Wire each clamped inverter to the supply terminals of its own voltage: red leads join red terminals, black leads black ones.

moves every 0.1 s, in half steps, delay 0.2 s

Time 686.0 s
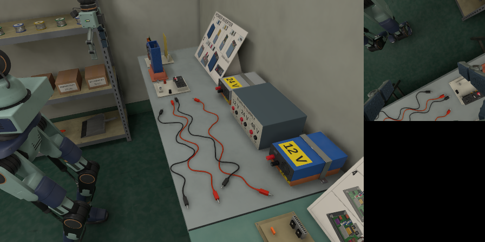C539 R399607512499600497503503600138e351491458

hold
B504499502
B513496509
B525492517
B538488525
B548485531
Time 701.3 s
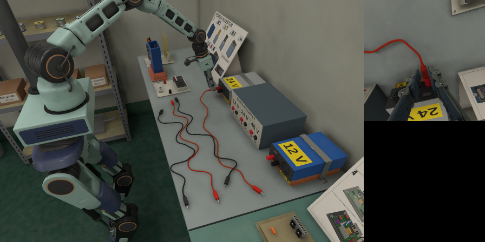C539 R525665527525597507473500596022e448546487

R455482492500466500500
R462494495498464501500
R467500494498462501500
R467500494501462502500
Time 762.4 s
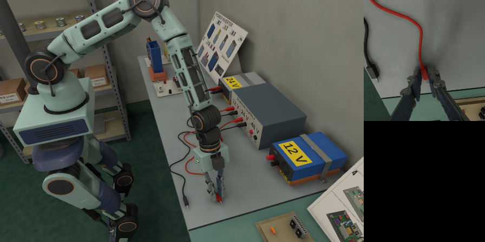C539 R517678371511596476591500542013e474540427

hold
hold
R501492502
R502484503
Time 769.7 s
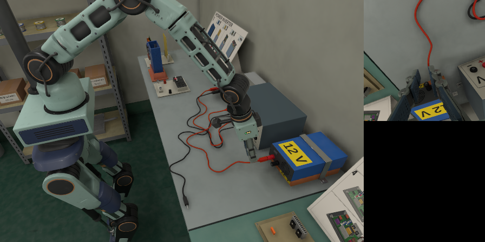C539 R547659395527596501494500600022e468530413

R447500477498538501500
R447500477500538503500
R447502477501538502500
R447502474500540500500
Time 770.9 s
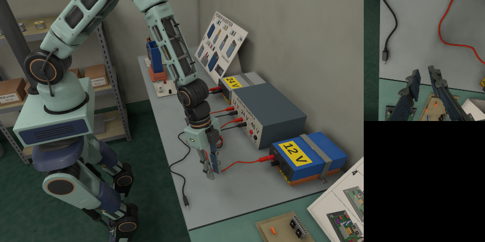C539 R512659379518596480573500568022e462519425

R450508474500538500500e507510520
R448512475498536501500e508510514
R451514476498530501500e507508500
R452516478500522500500e504504485
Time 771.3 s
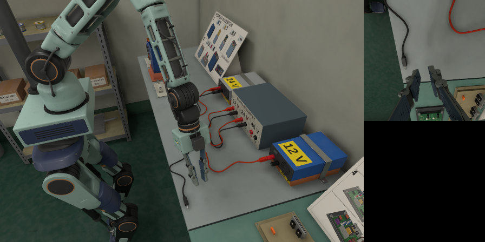C539 R501660373512597477590499543022e462520428

R459516480500514500500e501502474
R475510489
R492504496
hold
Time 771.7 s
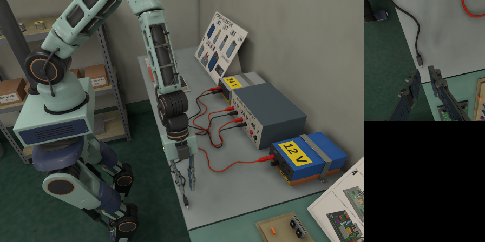C539 R491663368507596475596500527022e463520425

hold
R500520503501500502508
R499542506
R500556503
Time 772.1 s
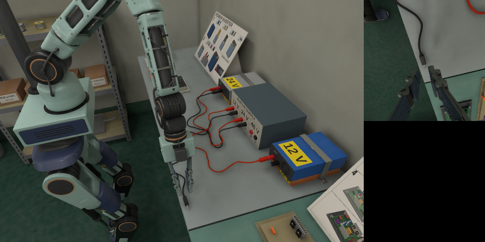C539 R490664368507596475596500527022e463520424

R501556502
R500544503
R500528503
R500512500
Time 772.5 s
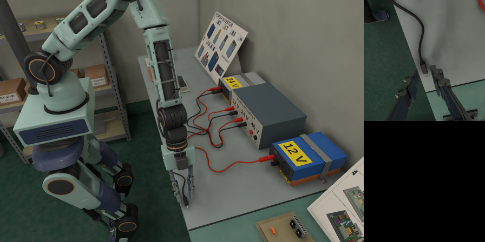C539 R490675368506597475596501526030e467527418

hold
hold
R500500500500500500470
hold
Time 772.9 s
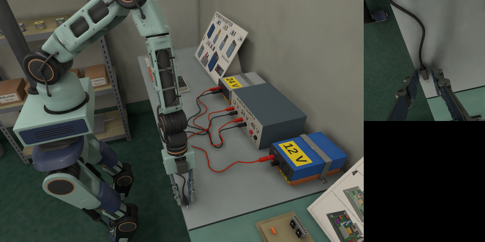C539 R489678369507597475596500526030e469529415

hold
hold
hold
hold
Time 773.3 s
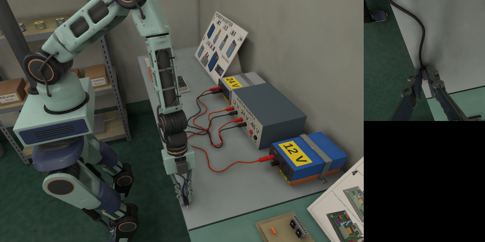C539 R489678369507597475596500527013e468529415

hold
R503494500
R504484502500498500500
R507468503500494500500
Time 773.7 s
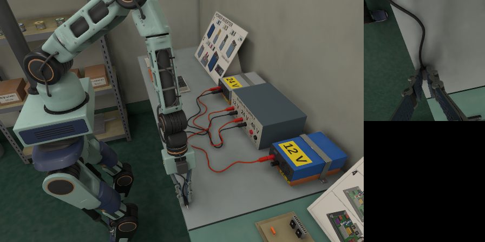C539 R489678369506597475596500526012e468529415

R507456503500488500500
R512446504500478500500
R519444509500470500500
R531452512500464500500
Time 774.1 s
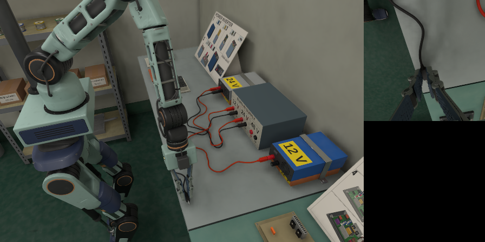C539 R491672369508597475595500531012e466525418

R542464517500462500500
R551480520500460500500
R555492522500462500500
R557500521500462500500
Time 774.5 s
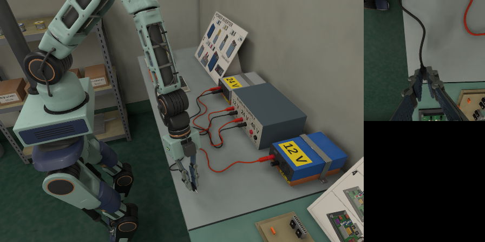C539 R497661372514597478584500554012e460517419

R557500521500462500500
R557502521502460499500
R557502521502462499500
R558500523502462499500
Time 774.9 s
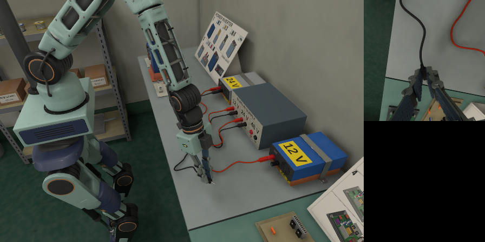C539 R509661377519597483564501577012e460518417

R558500523500462500500
R557500521499460498500
R557502521500460497500
R558502523502462499500
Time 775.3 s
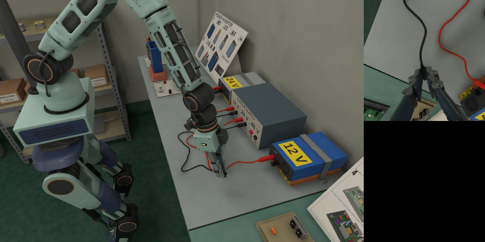C539 R522661382523597490540500592012e462521413

R557502521500462500500
R557500521500462500500e516526488
R558502520502462499500
R559508522502462499500
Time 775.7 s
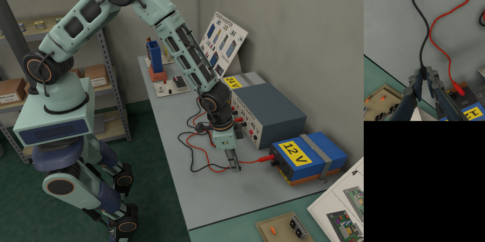C539 R534661387525597497511500599012e465525409

R555516519499464498500
R549522514499474498500
R543524512500482497500
R523514508
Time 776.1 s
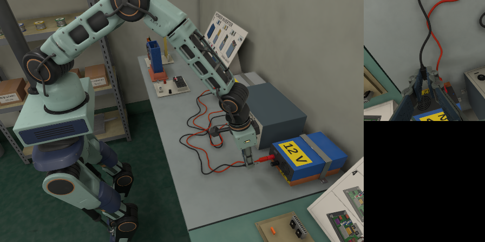C539 R547663391525597504482500598012e469533406

R507504503500498500500
hold
R500500500500500500500
R502500499
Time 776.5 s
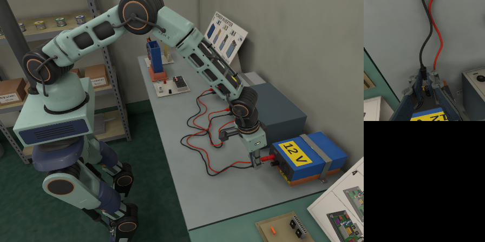C539 R552666393525597507474500597012e472539405

R510504497
R520512498
R525512497500498500500
R523510498
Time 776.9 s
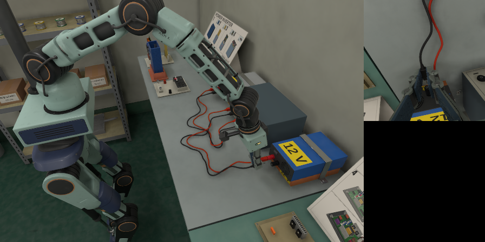C539 R553667393525597507474500597012e473541405

R520504501500500497500
R515502504
R512500504
R511500502
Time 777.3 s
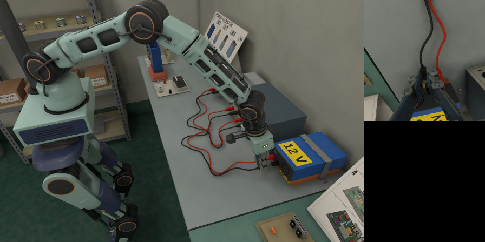C539 R558669392525597507473500596012e475546404

hold
hold
hold
R512500504
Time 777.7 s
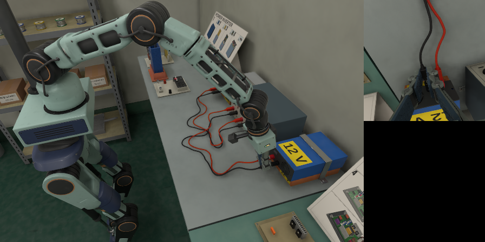C539 R560669393525596507473500596012e475547405

R521502505500500497500
R525502507499500496500
R526502506501500494500
R533502508503500493500
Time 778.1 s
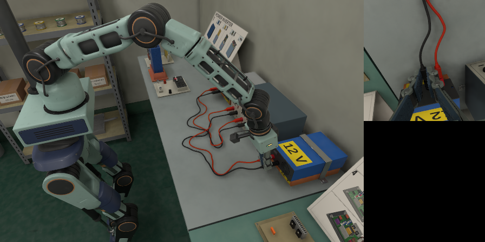C539 R562669393526596507473500596012e476548405

R533504508
R535504507501500487500
R533506508501500484500
R526504506500500490500
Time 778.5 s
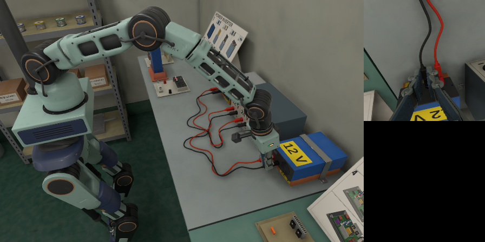C539 R563669393525596508473499596012e476551405

R517502503500500497500
R506500501500500500500
R499500498498500501500
R497500500498500501500
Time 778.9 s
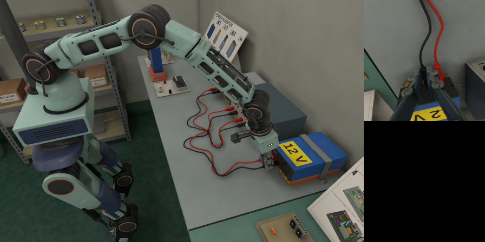C539 R563669393526596508473500596012e476549405

R497500500
hold
hold
R497500500500500503510
R499500498
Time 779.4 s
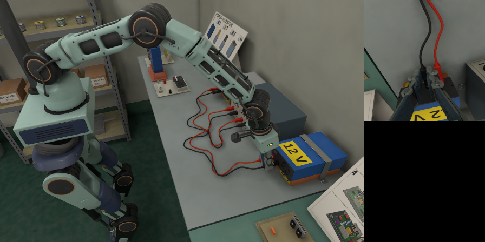C539 R563669394526596507473500596012e476548406

hold
R500500500
R497494500
R496486501
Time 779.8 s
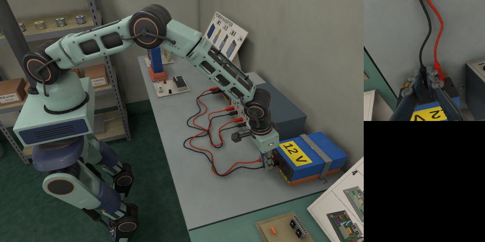C539 R563669393525597507473500596013e476549406

R492472499
R484460499
R467444502
R451432507
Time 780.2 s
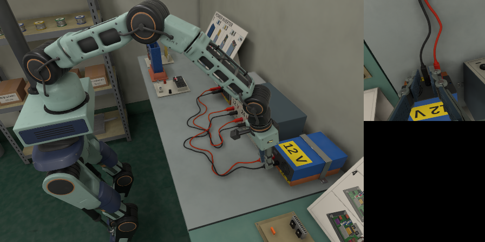C539 R561664393525597507473500596022e475546406

R436434513
R423442520
R419446523
R420446522
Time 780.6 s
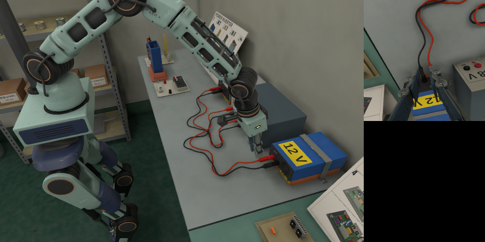C539 R549651395526596506474501596022e467529407

R421446524
R425448522
R435456519
R452470515
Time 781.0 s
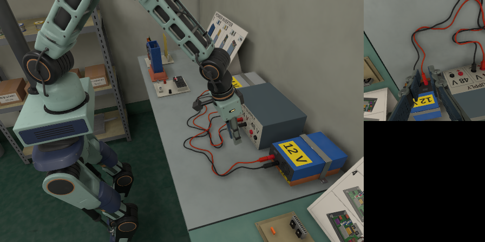C539 R531638400526596506474501596022e454512410

R474484509
hold
hold
hold
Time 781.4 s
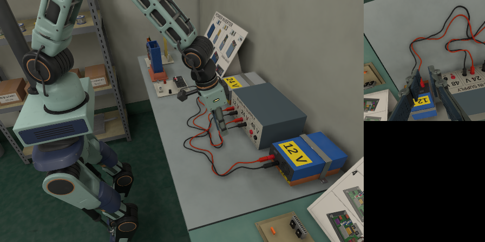C539 R523633403526596506473501596022e444503412

hold
hold
hold
hold
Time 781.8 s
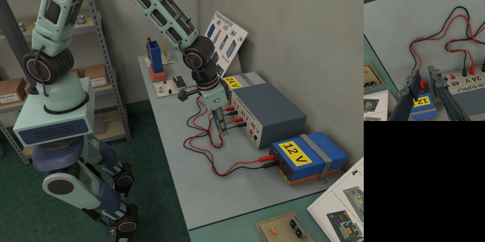C539 R523633403525597507473500596022e444503412

hold
hold
hold
hold
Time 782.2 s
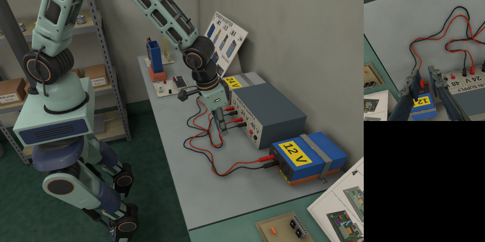C539 R523633402525597507473500596022e444503412

done
